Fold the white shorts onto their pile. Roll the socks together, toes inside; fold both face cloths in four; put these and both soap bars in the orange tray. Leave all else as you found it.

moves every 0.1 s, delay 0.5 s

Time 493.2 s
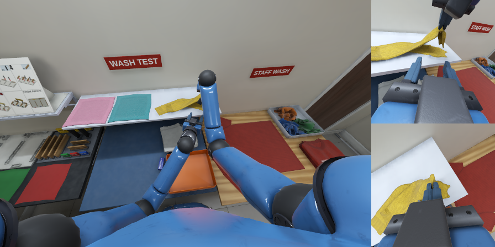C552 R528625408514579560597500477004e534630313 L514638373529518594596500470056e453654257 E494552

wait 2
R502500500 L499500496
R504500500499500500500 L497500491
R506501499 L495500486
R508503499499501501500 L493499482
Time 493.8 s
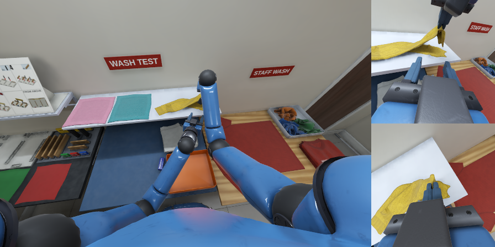C552 R528625408513579560598500478004e534629313 L514638373529518594596500470056e453654257 E494552

R509505498498501501500 L492499480
R509507498498500500500 L491499479
R509514498497500500500 L490500478
R508520498496500501500 L490500479
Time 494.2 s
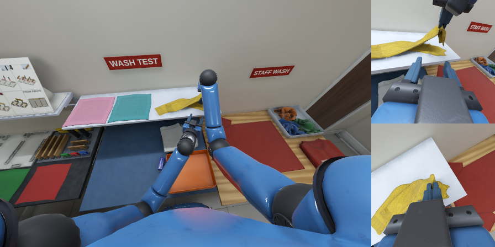C552 R529625408513580559598500478004e534629314 L513639370529519594595500470056e452655255 E494552

R504521499496500501500 L492500485
R497520500496500501500 L495500491
R489520501496500501500 L497500495
R483518502497500501500 L497500497
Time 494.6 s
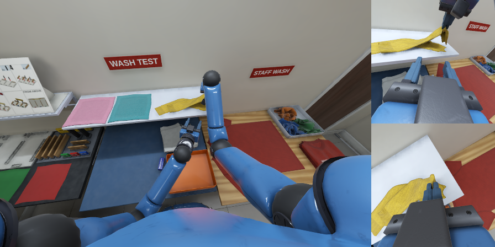C552 R533628408513581557597500477004e536630313 L509638362529518594595500470056e447656248 E494552

R482516503498500500500
R482514504499500500500
R482512503
R484510503
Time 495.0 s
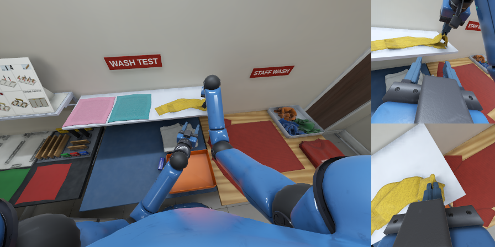C552 R534637408512585551597500477004e538632312 L506639356529518594595500470056e443657242 E494552

R487507503
R491505502
R495502501
hold
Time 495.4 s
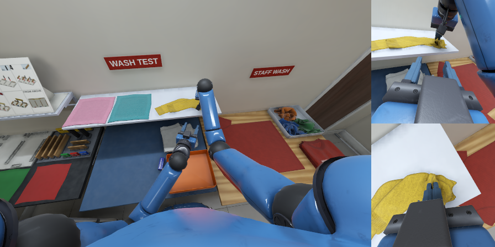C552 R526645409512587549597500477004e535631312 L506639355529518594596500470056e442657241 E494552

R500500500
hold
hold
hold
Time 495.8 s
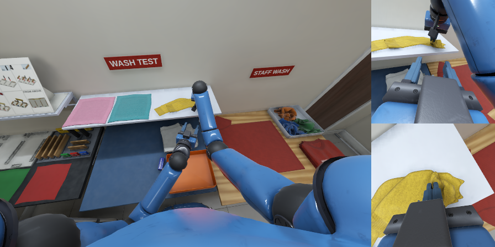C552 R521648410512586549597500477004e532631312 L506639355529518594596500470056e442657241 E494552

hold
R500501500
hold
hold
R500500500500500500508
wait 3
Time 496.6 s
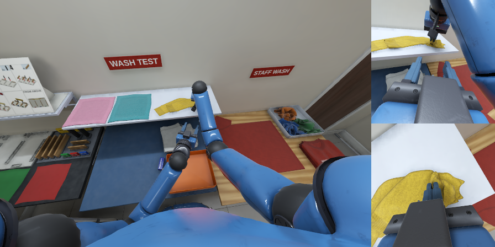C552 R521648410512586549597500477004e532631312 L506639355529518594596500470056e442657241 E494552

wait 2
R500500500500500500508
R498500500
R496500501500500500508
R496500501
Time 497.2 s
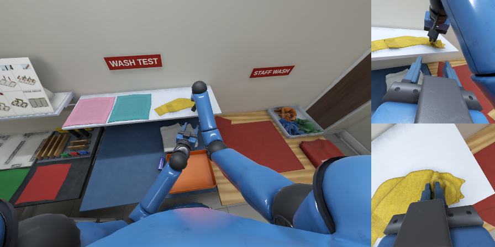C552 R521648410512586549597500477012e532631312 L506639355529518594596500470056e442657241 E494552

R496500501500500500508
R496500501
R496501501500500500508
R496501501
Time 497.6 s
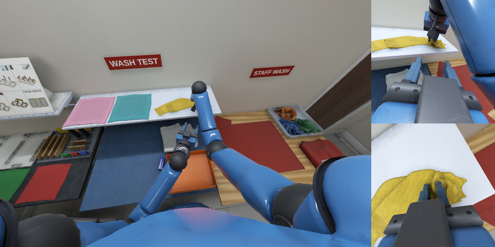C552 R520648410512586549597500477027e532631312 L506639355529518594596500470056e442657241 E494552

R496500501500500501508
R496500501
R496501501
R496501501
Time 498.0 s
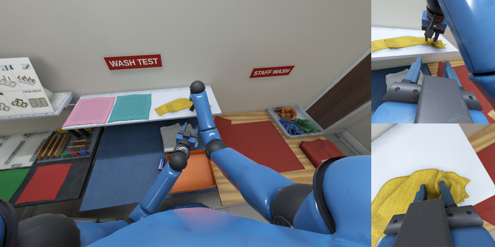C552 R518648411512586549597500477043e531630312 L506639355529518594596500470056e442657241 E494552

R496501500
hold
hold
hold
